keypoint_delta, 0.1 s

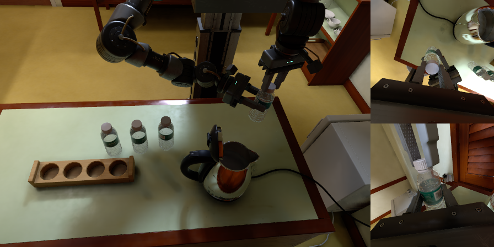R 282 558 514, 88 9 -47, -47 1 -88, 45. L 278 484 513, 1 100 0, -94 1 -33, 31. Camera 1568, 4 80 60, 100 -5 0

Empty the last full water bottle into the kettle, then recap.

R500499498498500502505499509 L500502500527500512469501490
